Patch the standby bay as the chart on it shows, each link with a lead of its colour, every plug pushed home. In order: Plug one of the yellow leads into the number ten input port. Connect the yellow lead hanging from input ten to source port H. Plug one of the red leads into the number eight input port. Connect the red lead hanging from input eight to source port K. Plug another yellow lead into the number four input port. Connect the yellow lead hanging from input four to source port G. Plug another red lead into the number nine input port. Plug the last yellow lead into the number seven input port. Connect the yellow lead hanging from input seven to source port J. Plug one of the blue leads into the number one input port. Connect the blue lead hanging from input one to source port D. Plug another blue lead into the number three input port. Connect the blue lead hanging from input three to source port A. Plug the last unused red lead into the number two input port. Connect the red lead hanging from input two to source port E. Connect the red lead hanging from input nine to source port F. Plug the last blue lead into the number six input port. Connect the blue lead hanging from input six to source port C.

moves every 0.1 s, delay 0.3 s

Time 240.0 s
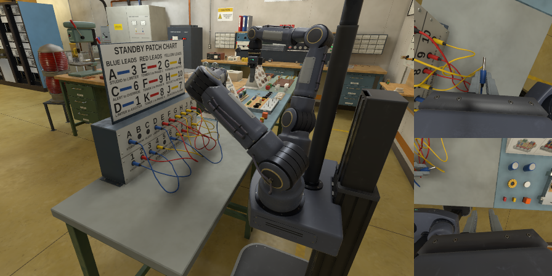C526 R564559556500600500530500595026e616504497 L515597511503596527599500489012e500532416

L474491467500481500500e502489470
L475492468499482500500
L474491467499481500500
L475491469500481500500
L474492468500481500500
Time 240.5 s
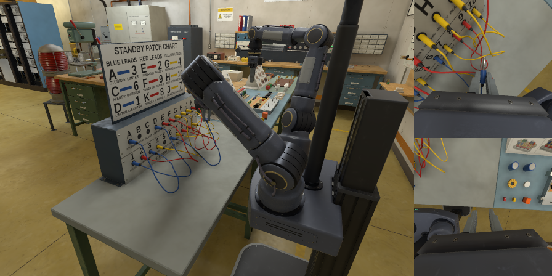C526 R564559556500600500530500595026e616504497 L500592493493596527597500524012e501524398

L474492468500481500500
L474493468499481500500
L473493468499481500500
L471493467500481500500e506496481
L470494466500482500500
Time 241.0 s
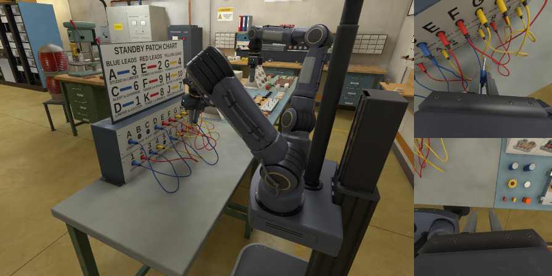C526 R564559556500600500530500595026e616504497 L485588476485596523582500557012e507518386

L467496466500482500500
L464501469500482500500
L461507474500483501500
L468514488500487501500
L477517501500492500500
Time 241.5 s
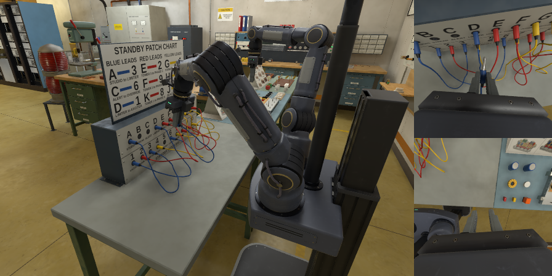C526 R564559556500600500530500595026e616504497 L468585459479596516558499581012e509516377

L487514506
L494508504
L498504501
L499501500
hold
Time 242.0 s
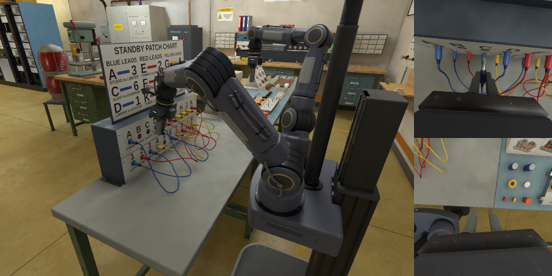C526 R563559556500600500530500595026e616504497 L455592456476596512544500590012e504520381

L500500499
hold
hold
hold
hold
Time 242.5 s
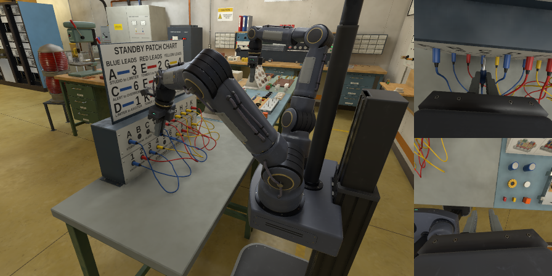C526 R564559556500600500530500595026e616504497 L454593456476596512544500590012e504521381

L501499500
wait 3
L497499501
L492498503499499501500
L488499505
L488499506
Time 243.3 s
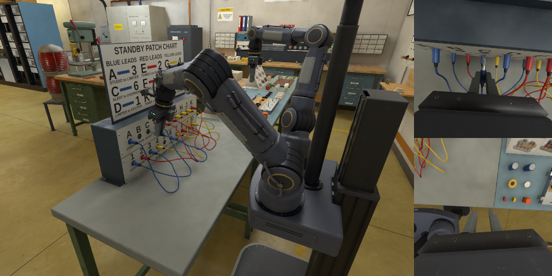C526 R564559556500600500530500595026e616504497 L454593457476596512544500590012e503521382

L488499506
L487499507
L486499507e490510506
L485500507
L487500506
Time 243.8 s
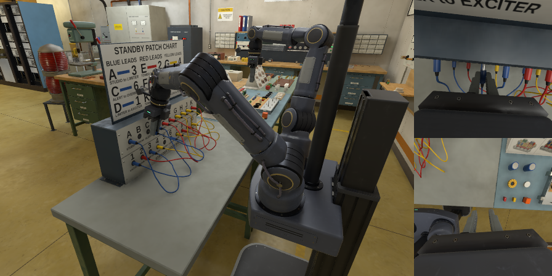C526 R564559555500600501530500595026e616504497 L448593459476597510543501590012e500524386

hold
hold
hold
L498499501
L501499499
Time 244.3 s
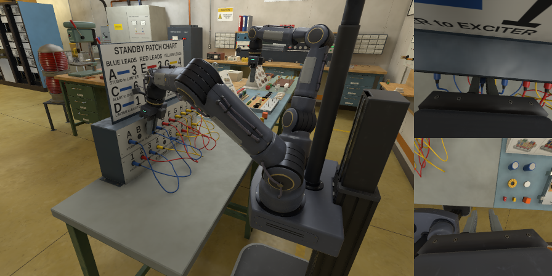C526 R564558555500600501530500595026e616504497 L445593461477597510543501590012e497526388

L502499499
L502499499501501501513
hold
L502498500500500500500
hold
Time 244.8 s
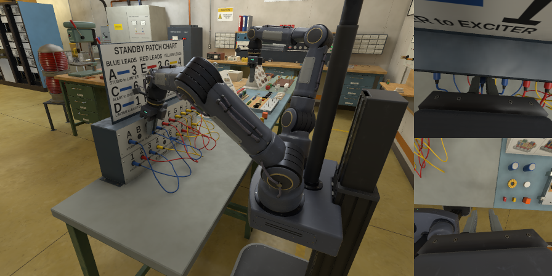C526 R563559556500600500530500595026e616504498 L445593461476596511544501590012e498525387

hold
hold
hold
hold
hold
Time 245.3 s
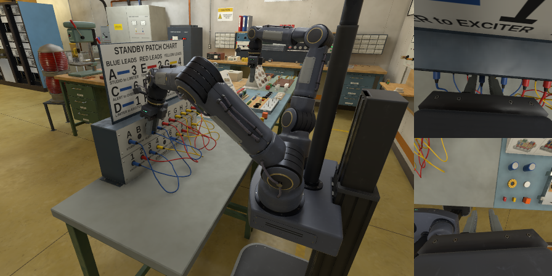C526 R564559556500600500530500595026e616504497 L446593461476596511544501590025e498525387

L506489496
L513478491
L518470478500501499500
L519471465499502497500
L517475455498502496500
L515480451498502496500
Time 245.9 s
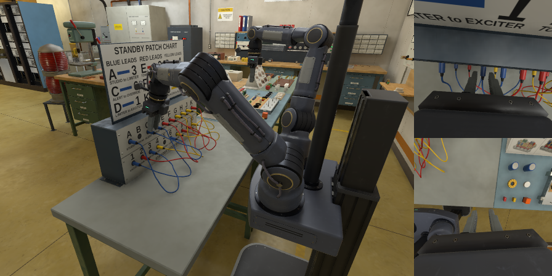C526 R564559556500600500530500595026e616504497 L450586457476596511544501590025e503521382

L514483448498503495500
L514484447498503495500
L513485446497503495500
L513486447497502496500
L512487447497502495500
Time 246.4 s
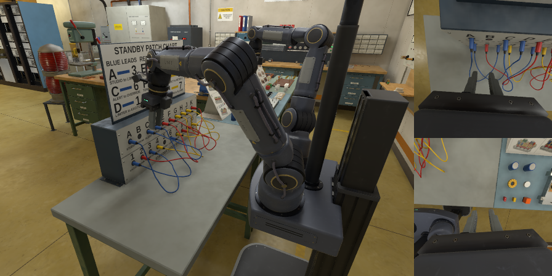C526 R564559556500600500530500595026e616504497 L458575431484598509548500588025e519513366

L512487446497503495500
L512487446498503495500
L512487446497502496500
L512487447497502496500
L512487448497503496500
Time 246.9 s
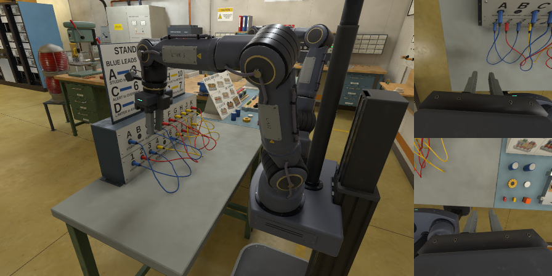C526 R564559555500600500530500595026e616504497 L464568403492600506552499585025e536508359

L512487446498502496500
L511487449498502497500
L509490459498501498500
L507493471498501498500
L504496485
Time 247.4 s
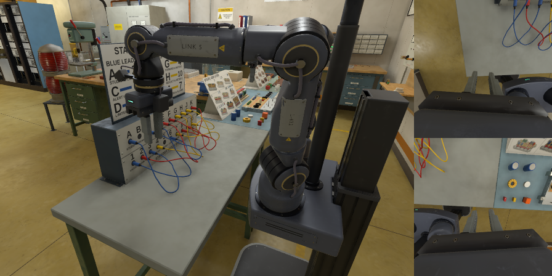C526 R564559555500600500530500595026e616504498 L470561375498600502556499583025e548505360

hold
L501500499
hold
hold
L501499500
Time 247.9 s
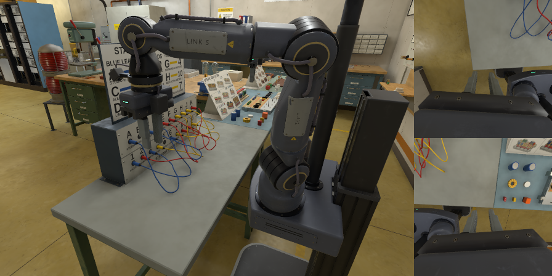C526 R564559555500600500530500595026e616504498 L471559367500600500557499582025e549505360

hold
hold
hold
hold
hold
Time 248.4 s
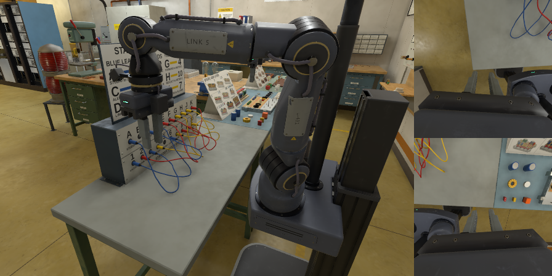C526 R564559555500600501530500595026e616504497 L471559367500600500557500582025e549505360

hold
hold
hold
hold
hold
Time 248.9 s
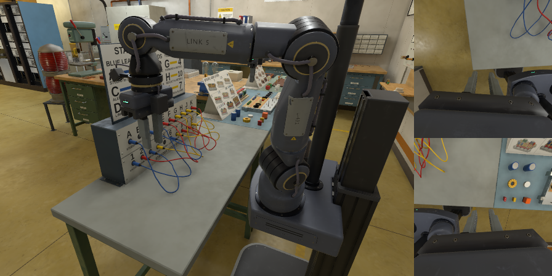C526 R564559555500600501530500595026e616504497 L471559367500600500557500582025e549505360

done
